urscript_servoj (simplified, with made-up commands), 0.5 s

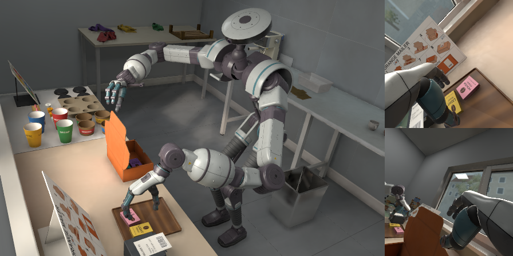R joints 94 69 -74 114 27 5 60, 749 -158 1025, 45 66 -61, 50 38 78, 60, tips 21 18 153, 30 98 154, 6 99 155. L joints 69 42 -25 93 35 -78 13, 845 393 840, 1 15 -99, -100 8 0, 89, tips 21 -3 153, 30 -112 155, 6 -112 155. Torso joints 387. Base. Camera 1297 1310 1784, -50 -72 -48, -85 52 11
right: servoj([1.6490, 1.2004, -1.2928, 1.9963, 0.4771, 0.0898, 1.0417])
right: rq_move(126)
right: set_thumb([0.021, 0.018, 0.153])
right: set_index([0.030, 0.098, 0.154])
right: set_middle([0.006, 0.099, 0.155])
left: servoj([1.2004, 0.7403, -0.4374, 1.6307, 0.6192, -1.3612, 0.2284])
left: rq_move(65)
left: set_thumb([0.021, -0.003, 0.153])
left: set_index([0.030, -0.112, 0.155])
left: set_middle([0.006, -0.112, 0.155])
set_torso([0.387])
set_base([0.000, 0.000, 0.0000])

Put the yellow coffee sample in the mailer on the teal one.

right: servoj([1.6488, 1.2004, -1.2928, 1.9958, 0.4772, 0.0911, 1.0419])
right: set_index([0.029, 0.099, 0.154])
right: set_middle([0.005, 0.098, 0.155])
left: servoj([1.2233, 0.7208, -0.4374, 1.5645, 0.5517, -1.3613, 0.2832])
set_base([0.000, 0.000, -0.0003])
